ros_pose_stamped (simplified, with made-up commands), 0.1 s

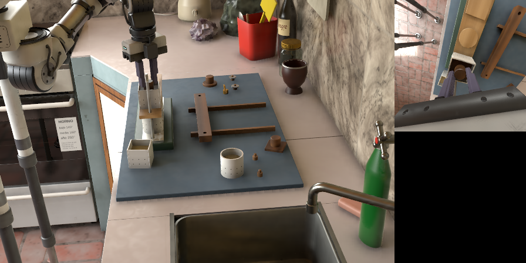R 557 -48 194, 0 0 -100, 87 50 0, 27. Base. Camera 641 -1421 767, 3 88 -48, 100 -6 -6
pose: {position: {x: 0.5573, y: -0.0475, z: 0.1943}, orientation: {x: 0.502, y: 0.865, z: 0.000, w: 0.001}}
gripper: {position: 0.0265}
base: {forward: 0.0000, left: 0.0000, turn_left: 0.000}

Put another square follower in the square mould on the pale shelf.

pose: {position: {x: 0.5573, y: -0.0475, z: 0.1942}, orientation: {x: 0.502, y: 0.865, z: -0.001, w: 0.000}}
gripper: {position: 0.0365}
base: {forward: -0.0001, left: 0.0000, turn_left: 0.000}
